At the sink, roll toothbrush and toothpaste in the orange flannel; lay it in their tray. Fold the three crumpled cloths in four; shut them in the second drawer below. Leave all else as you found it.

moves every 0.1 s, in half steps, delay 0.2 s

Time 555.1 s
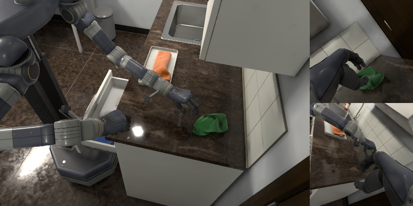C552 R476673353519596518571474566029t514525625i524569626m506569625r490540566l479539560e374643315 L548694387557574465437567539027t515474624i524432626m506432625r490460566l479461560e457693476

R510498503 L476482531e494508525
R512498503502500499500t501501500m500499500 L470478536500502503500e489512528
R516500505 L466476541501502504500
R521500504502500499500 L461476545502502503500
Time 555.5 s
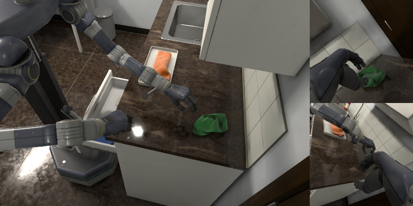C552 R477673353519596518571474566029t514525624i524569625m506569625r490540566l479539560e376643315 L546692389557575465436566539028t515475624i524432626m506431626r490460566l479461560e457694481

R524500502 L458476547502502503500
R525500503502500496500t500502500i500499500m500499500 L458474550502502503500i500499500
R531504504t500501500 L458474550502502503500
R538508504502502496500 L458476550502502503500
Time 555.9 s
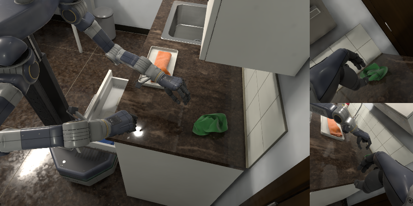C552 R482673353520596519570472565027t515526625i524568625m506568625r490540566l479539560e380644314 L537687400554577465435564541028t515475624i524432626m506431626r490460566l479461560e453698488

R544510504504502495500i500499500 L461478548502502503500
R548512506504502495500t500501500m500499500 L462480546502502503500
R550514507504502495500 L463484544501504502500
R555514506504502495500 L463486544501506502500
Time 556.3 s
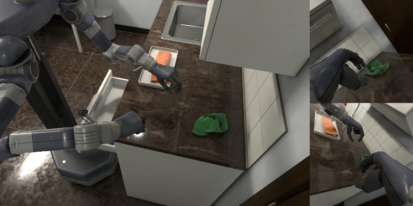C552 R491675354523595521570468564025t515527625i523567625m506567625r490540566l479539560e387646314 L528682410552578466435562543029t515475624i524431626m506431626r490460566l479461560e447701494

R555516506505502494500i500499500m500499500 L461486548502506503500
R556518508505502494500t500501500 L459484549502508503500
R556518508504502495500i500499500 L458486550501510502500
R556518508504502495500 L458486550501510502500e474508525
